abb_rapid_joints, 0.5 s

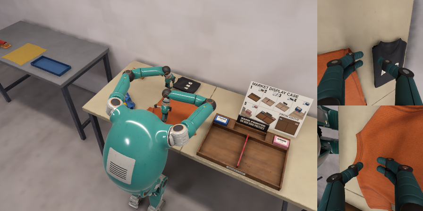R joints 109 40 -74 117 104 -88 84, 313 -6 856, -27 -3 -96, 92 27 -27, 31, tips 0 -25 145, 12 24 147, -12 23 146. L joints 109 48 -78 72 -106 69 42, 710 129 869, 42 -2 -91, 89 -17 42, 31, tips 0 24 145, 12 -24 146, -12 -24 146. Torso joints 391. Base. Camera -698 -549 2176, 61 35 -71, 49 -87 -1
T_ROB_R: MoveAbsJ [108.8,39.8,-74.0,116.8,104.4,-88.2,84.1], vmax, fine, tool0;
T_ROB_R: g_MoveTo 31.2;
T_ROB_R: Set_thumb [0.0,-25.0,145.5];
T_ROB_R: Set_index [11.5,23.6,146.5];
T_ROB_R: Set_middle [-11.5,23.0,146.3];
T_ROB_L: MoveAbsJ [109.5,47.6,-77.7,72.1,-105.7,69.4,42.3], vmax, fine, tool0;
T_ROB_L: g_MoveTo 30.9;
T_ROB_L: Set_thumb [0.0,24.1,144.7];
T_ROB_L: Set_index [11.5,-23.6,146.1];
T_ROB_L: Set_middle [-11.5,-24.2,145.9];
Set_torso [390.6];
Set_base [0.0,0.0,0.0];

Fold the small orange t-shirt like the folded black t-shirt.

T_ROB_R: MoveAbsJ [109.6,39.5,-72.3,114.5,103.6,-92.8,63.3], vmax, fine, tool0;
T_ROB_R: g_MoveTo 33.1;
T_ROB_R: Set_thumb [0.0,-25.7,145.4];
T_ROB_R: Set_index [11.5,24.4,146.4];
T_ROB_R: Set_middle [-11.5,24.5,146.2];
T_ROB_L: MoveAbsJ [110.1,47.9,-76.6,69.6,-99.6,72.0,27.8], vmax, fine, tool0;
T_ROB_L: g_MoveTo 32.6;
T_ROB_L: Set_thumb [0.0,26.0,145.6];
T_ROB_L: Set_index [11.5,-24.5,147.0];
T_ROB_L: Set_middle [-11.5,-24.1,146.8];
Set_base [-0.2,0.0,0.0];
